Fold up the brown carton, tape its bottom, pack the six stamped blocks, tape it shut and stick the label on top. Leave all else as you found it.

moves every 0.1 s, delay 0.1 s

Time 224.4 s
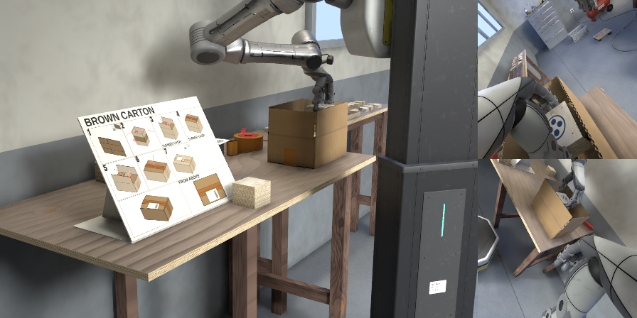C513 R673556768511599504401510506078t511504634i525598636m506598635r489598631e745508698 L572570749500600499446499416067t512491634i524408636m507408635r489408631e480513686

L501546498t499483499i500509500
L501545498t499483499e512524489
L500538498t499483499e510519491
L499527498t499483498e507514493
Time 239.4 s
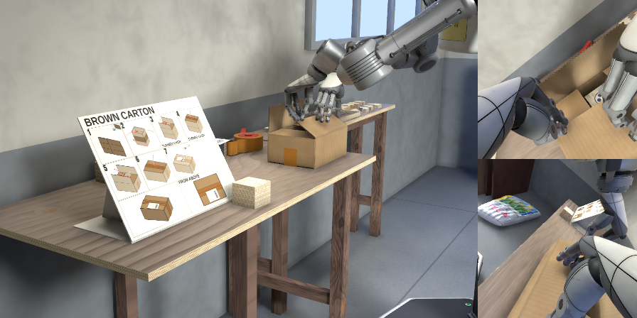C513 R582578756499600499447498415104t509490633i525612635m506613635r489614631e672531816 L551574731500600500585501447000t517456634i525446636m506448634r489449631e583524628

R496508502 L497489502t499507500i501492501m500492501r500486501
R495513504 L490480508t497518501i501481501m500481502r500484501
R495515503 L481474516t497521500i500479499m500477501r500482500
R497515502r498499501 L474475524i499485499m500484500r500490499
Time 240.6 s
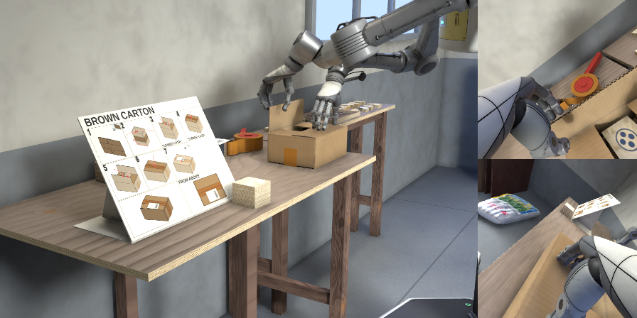C513 R579585757498600498447497415104t509489633i525612635m507612635r489613632e672533814 L534568747498600501585502447040t514478634i525422636m506422636r488421631e578511646

L516501489
Rt500502500 L517504488
Rt500503500 L520508486
Rt501504501 L522514486m500503499
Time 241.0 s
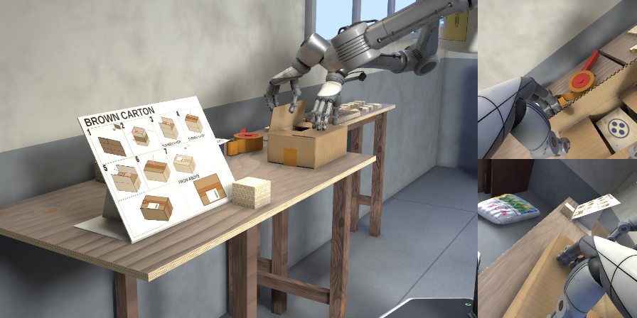C513 R579585757498600498447497415104t509489632i525612635m507613635r489613632e672533814 L540569743498600502585503447042t514478634i525419636m506419636r488420631e578514640

Rt501506501 L521520486i500503499r500502500
Rt501506502 L518524488i500504499
L514526491m500504499e507513494
Rm500500501 L509526493r500499500e506510497
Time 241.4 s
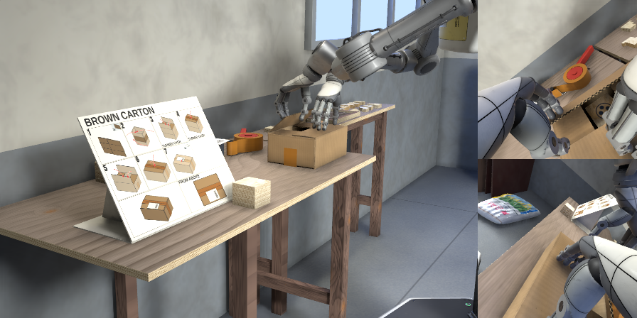C513 R579585757498600498447497415104t509490632i525612635m506613635r489613632e672533814 L548575738497600502585503447041t514478634i525421635m506420635r489421631e581521634

Rt501504501 L505522496i499500500m501503500r500499500
L503516499i500499500
Rm500500502 L503510502
L503506503i500498501m500501501
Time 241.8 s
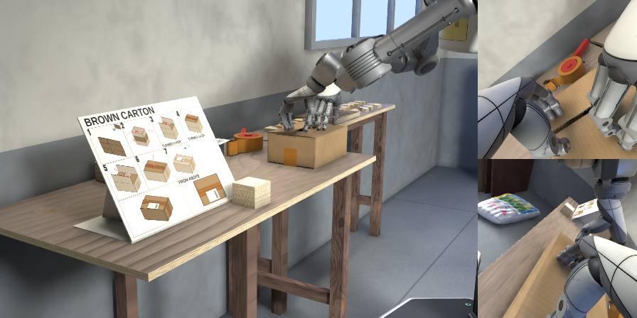C513 R579585757498600498447497415104t509491633i525612635m506613635r489613632e672533814 L550583736497600502585503447038t514478634i524423635m507423634r488421631e584524634

L503503502m500500501
Li500498501m500499501
Lt500500501
Rm500501500 Li501498501m500498501
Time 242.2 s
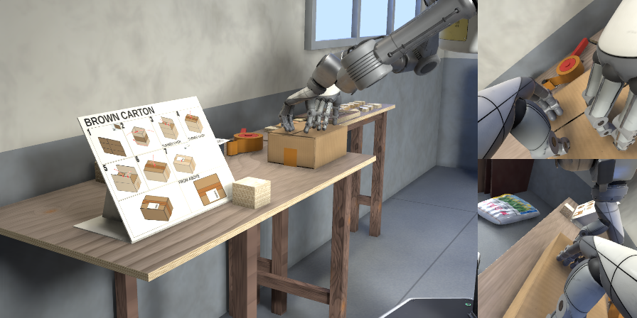C513 R579585757497600498447497415104t509491633i525612635m506612636r489613632e672533814 L551584737498600501585503447038t514477634i524422635m507423635r488421631e584525634

hold
Lm500498500
Li501498500m500498500
Lm500498500
Lt500501500
Li501498500
hold
Li500498500
hold
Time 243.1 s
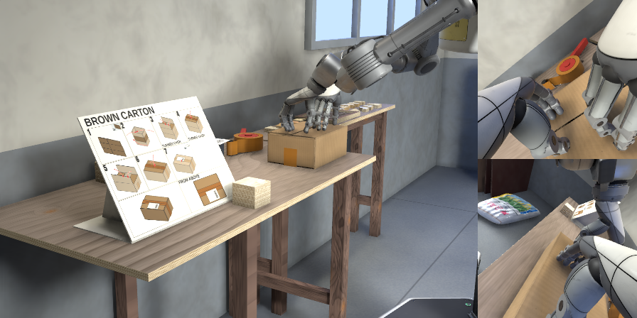C513 R579585757498600498447497415104t509491633i525612635m506613635r489613632e672533814 L551584737498600501585502447039t514477634i525421635m507421635r488421631e584525635

Lm499499500
hold
hold
Lt500501500
hold
Lm501500501
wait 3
Rm501501500
Li500500501
hold
Li500501500m500499500
Rm500501501 Lm500499500
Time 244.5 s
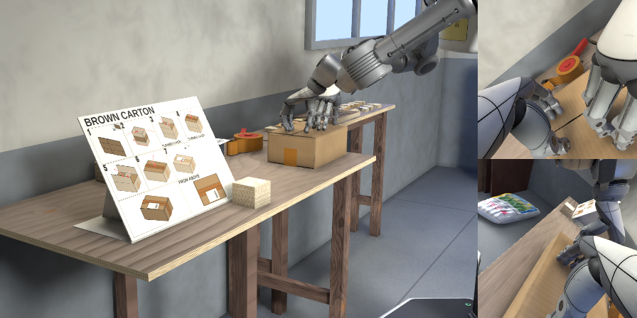C513 R579585757498600498447498416104t509492633i525612635m507613635r489613632e672533814 L551584737498600501585503447040t514477634i525420636m507421635r488421631e584525635

hold
hold
Li500501500
hold
Li500502500
hold
hold
Li500502499
Lm500499500
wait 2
Li500499501
Rm500500501
hold
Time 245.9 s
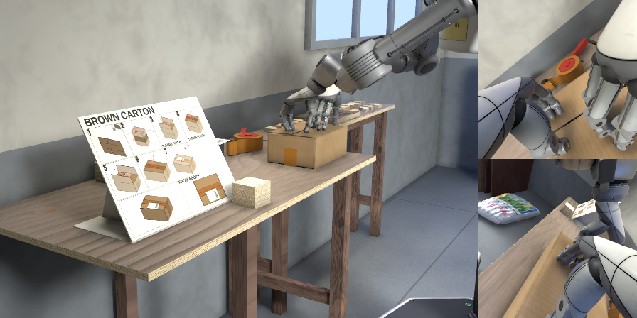C513 R579585757498600498447497415104t509492633i525612635m507613635r489613632e672533814 L551584737498600501585502447039t514477634i525423635m507421635r488421631e584525635

hold
Lt500501500i500498500
hold
Lm500501500
Li500498500
hold
Li500498500
hold
hold
Li500499501
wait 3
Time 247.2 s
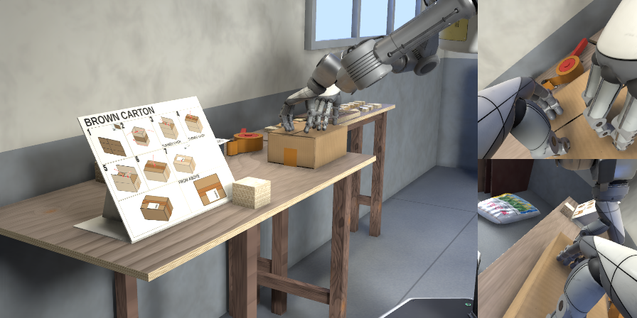C513 R579585757498600498447497415104t509491633i525612635m507613635r489613632e672533814 L551584737498600502585503447040t514477634i525421636m507422635r488421631e584525635

hold
hold
Li501500500
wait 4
Li500500499
Rm499500501
Lt500500501
hold
Li500500501m500499501
hold
